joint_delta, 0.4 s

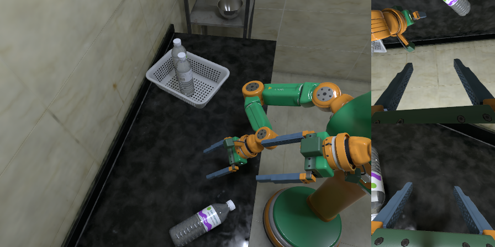R joints 54 56 -57 131 -154 104 79, 435 -262 110, 65 -37 -66, -43 -90 7, 80. L joints 128 16 -76 98 -87 69 -131, 375 -100 359, 56 -57 -61, 71 70 0, 80. Torso joints 733. Camera 603 63 906, -19 -53 -83, -87 48 -11

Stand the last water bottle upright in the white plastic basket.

R534359464388504420408500 L500500500500500499500500
